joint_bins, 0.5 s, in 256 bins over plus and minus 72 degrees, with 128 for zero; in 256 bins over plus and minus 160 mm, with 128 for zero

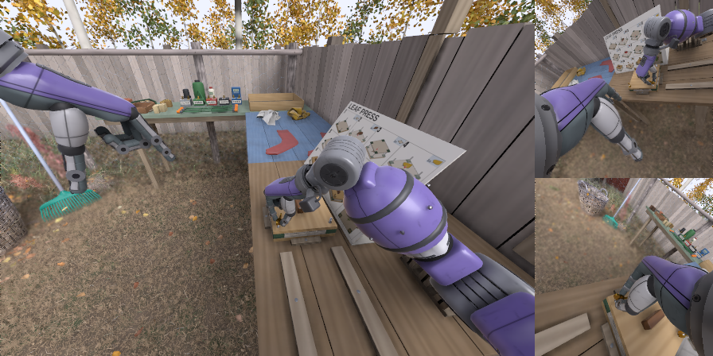R joints 82 29 -43 115 56 -88 13, 502 -29 73, 0 0 -100, 66 75 0, 3, tips 15 33 124, 16 57 126, 7 45 63, -10 43 55. L joints 104 59 -27 120 98 -100 14, 424 207 270, 0 0 -100, -72 69 0, 72, tips 15 13 123, 15 -106 124, 6 -44 74, -10 -40 66. Torso joints 355. Base. Head 0 35. Camera 195 0 412, 82 0 -57, 0 -100 0

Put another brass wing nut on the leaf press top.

127 128 127 128 127 129 128 0 128 128 128 128 128 128 128 128 128 128 128 128 128 128 128 128 128 128 128 192 128 128 128 128 128 128 128 128 128 128 128 128 128 128 128 128 128 128
